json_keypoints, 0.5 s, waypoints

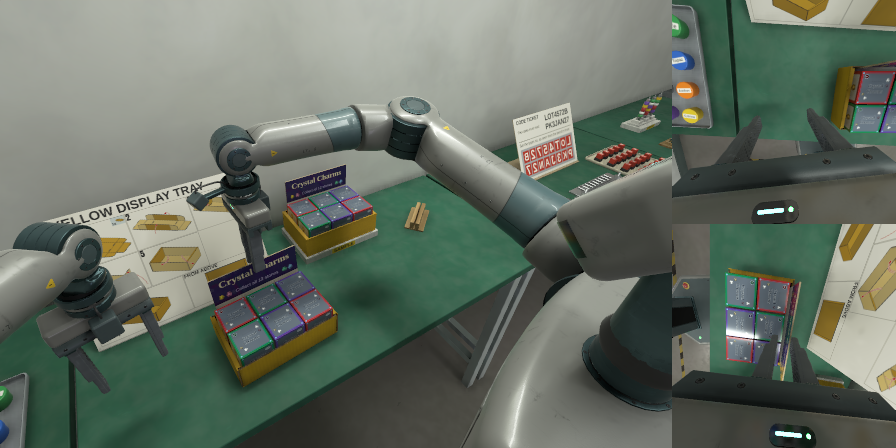R 631 24 974, 0 0 -100, 99 -17 0, 24. L 590 304 947, 0 0 -100, -2 -100 0, 84. Base. Camera 114 292 1503, 56 -56 -61, -70 -71 0
{"right": {"points": [630.7, 24.7, 1094.5, 609.1, 28.0, 974.5, 652.3, 20.8, 974.5]}, "left": {"points": [590.2, 304.3, 1066.7, 589.5, 251.5, 946.9, 591.3, 356.0, 946.5]}, "base": [0.0, 0.0, 0.000]}

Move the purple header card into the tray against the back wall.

{"right": {"points": [562.2, -7.5, 1159.7, 525.3, -1.6, 1039.6, 599.9, -14.1, 1039.9]}, "left": {"points": [589.9, 304.4, 1066.7, 589.3, 251.7, 946.9, 591.1, 356.2, 946.5]}, "base": [-0.1, 0.0, 0.000]}
